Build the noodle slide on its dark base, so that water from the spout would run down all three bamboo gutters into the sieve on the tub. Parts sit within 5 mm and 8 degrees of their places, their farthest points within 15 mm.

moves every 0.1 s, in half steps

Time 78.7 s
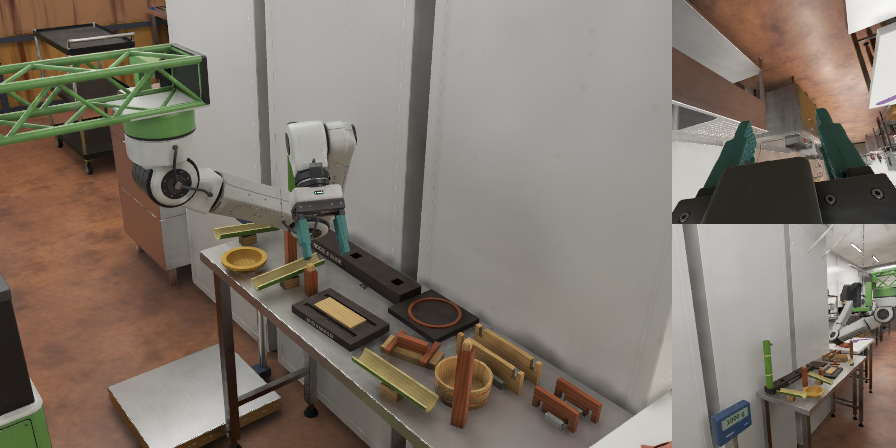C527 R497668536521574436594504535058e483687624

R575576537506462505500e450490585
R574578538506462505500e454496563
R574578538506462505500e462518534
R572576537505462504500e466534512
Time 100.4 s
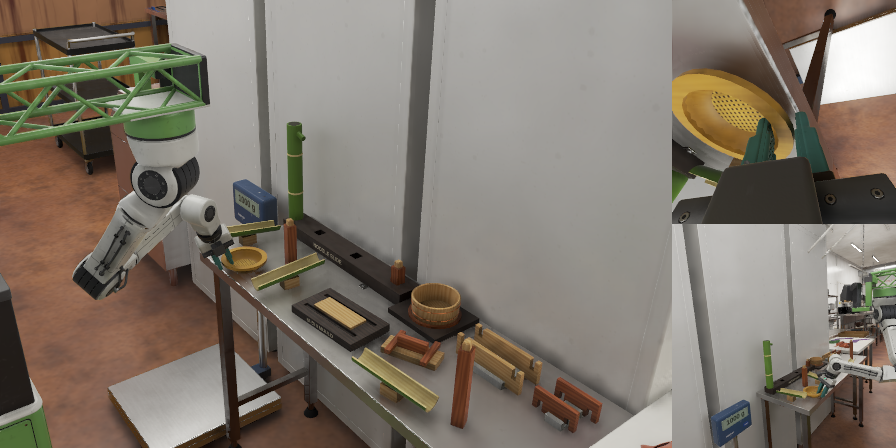C527 R420761695519591536412532466024e359718607

hold
R500500500500500500484
hold
hold
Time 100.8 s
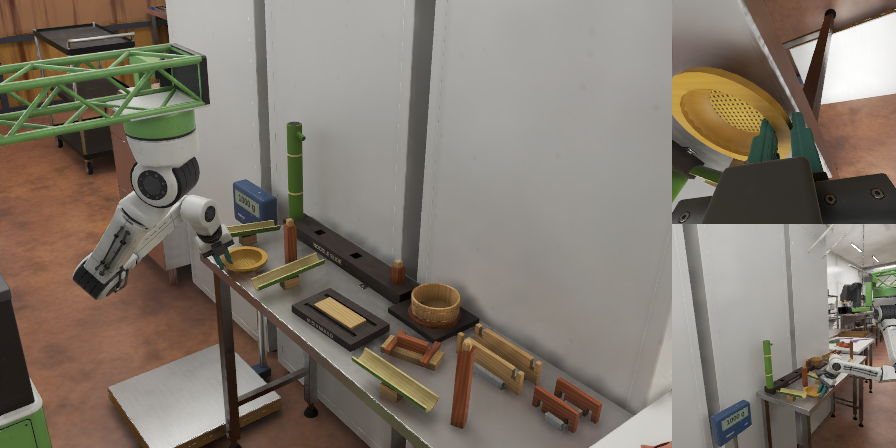C527 R420761695519591536412532466017e359718607

hold
hold
hold
R500480500
R500458500
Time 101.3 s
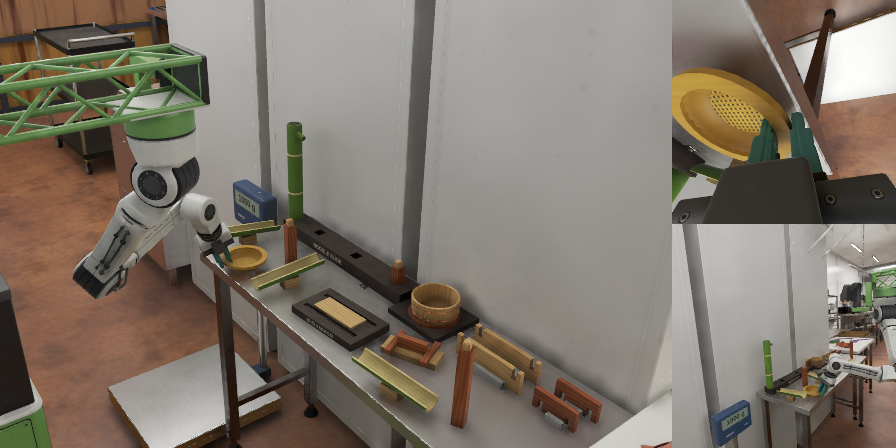C527 R420759695519591536412532466017e359718608

R500430500
R501410498
R504394498e487472538
R509390494e491470546
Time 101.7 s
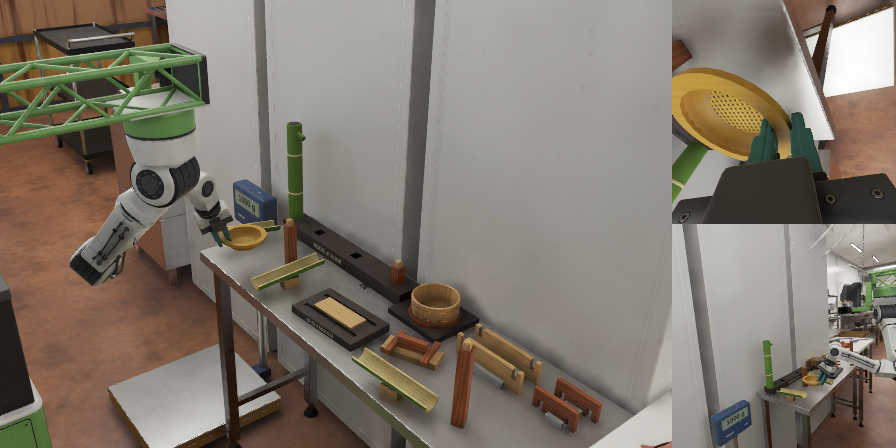C527 R421739694519591536412532466017e356713614

R524394488
R540404480500502500500
R564422468500504500500
R583444460500506500500e521470569
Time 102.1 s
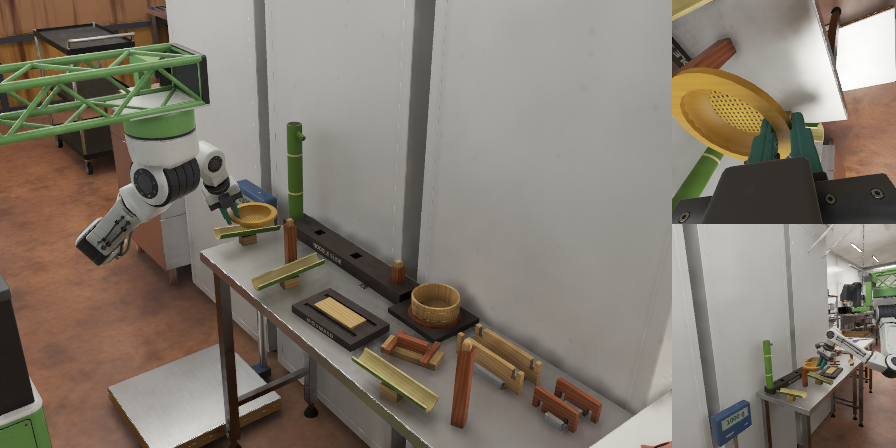C527 R431721689520591536411532468017e357706627

R595470454500506500500e525470569
R597490451500506500500e531468569
R601504449500506500500e540476566
R601510449501506498500e555486560
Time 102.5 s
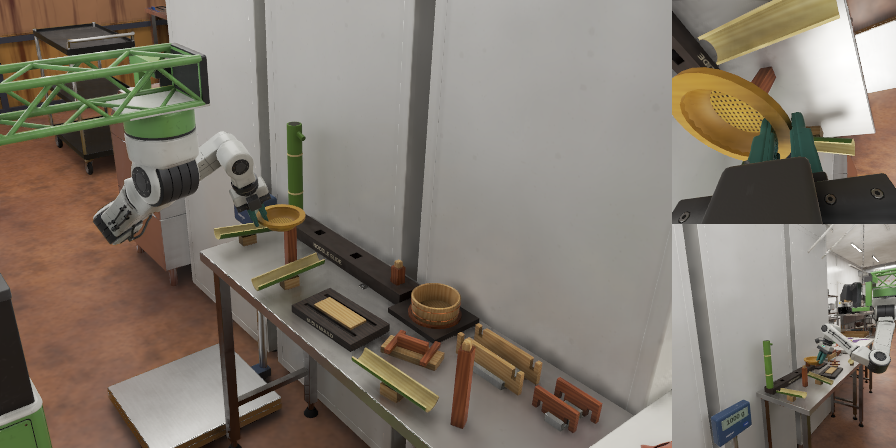C527 R452719679521591535410532471017e364700642

R601512449500506497500e563480563
R600510451498506499500e574484558
R600510451500506500500e587492551
R600512448500506500500e591482552
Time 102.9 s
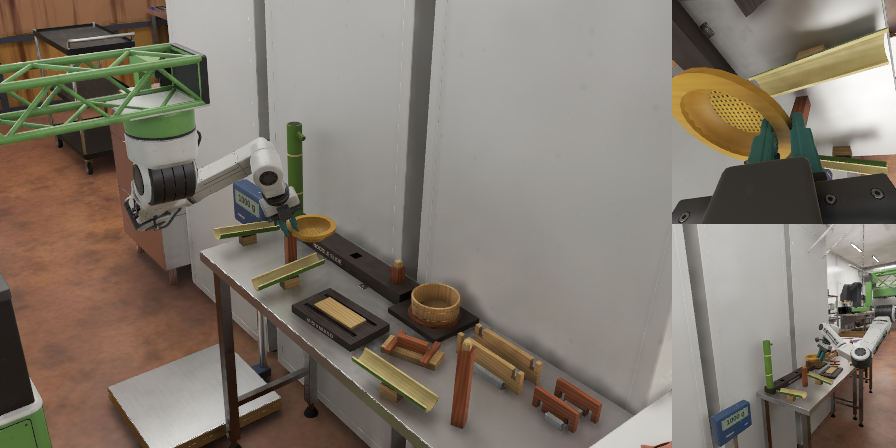C527 R470721670522591534409532475017e379697654

R600510448500506500500e595482547
R600508451500508500500e603492533
R600510451e607504518
R599512449500506497500
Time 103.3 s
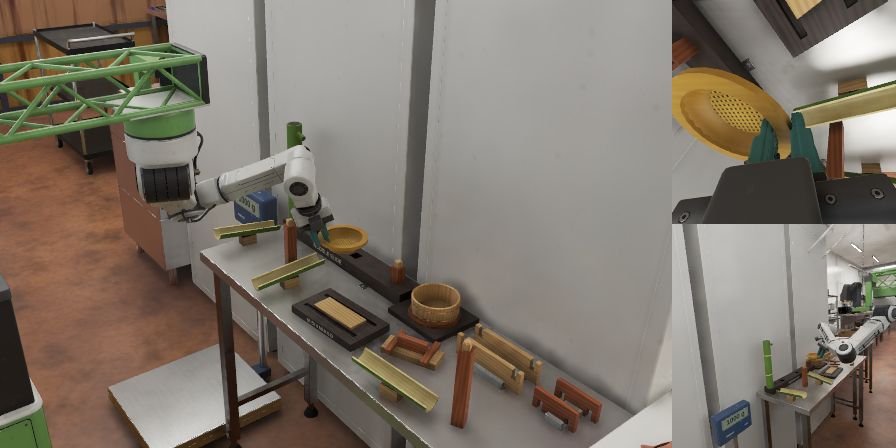C527 R494724658523591533407531479017e401695661

R600510448501506498500
R601510449500506500500
R601510449500506500500
R600510451500506497500
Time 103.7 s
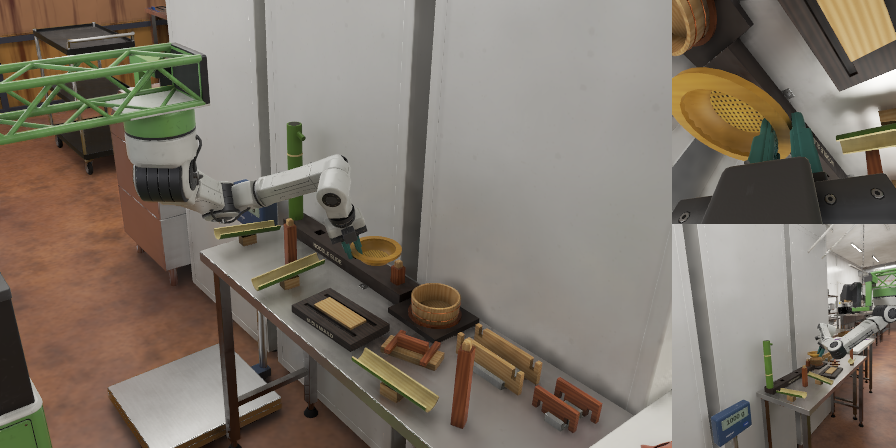C527 R513726648524592532407531482017e424695661

R599510449501508498500
R600512451
R600516451500506500500
R596524453500506497500
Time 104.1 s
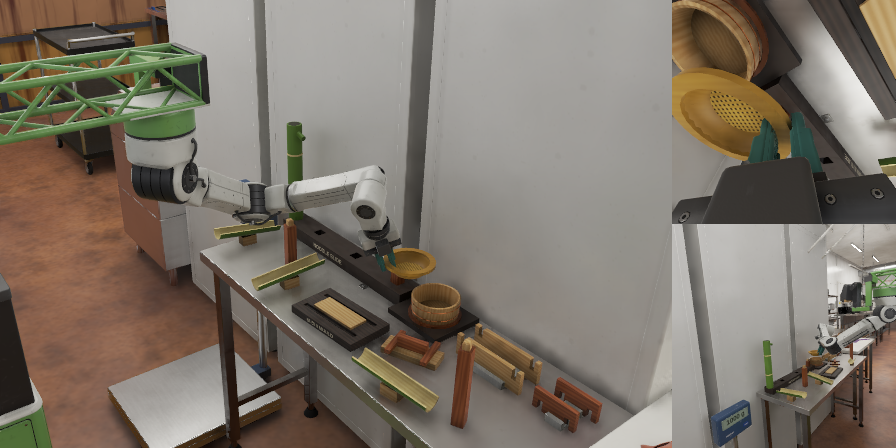C527 R534729637525592531406531486017e445693655

R584536458500506497500
R569548465
R545546481501504498500
R520538493
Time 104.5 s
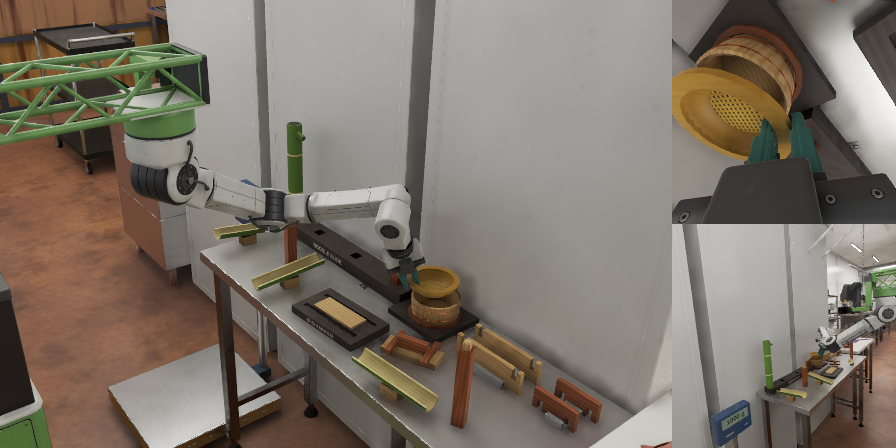C527 R548738630527591530406531489017e457694647

R504520501
hold
hold
hold
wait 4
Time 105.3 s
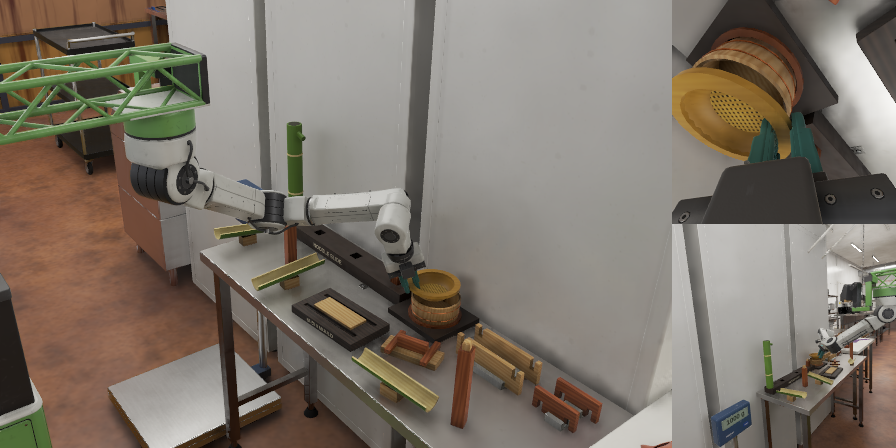C527 R549741630528591530406532490017e457695647

R503512502
R508526503
R509532502
R508528499
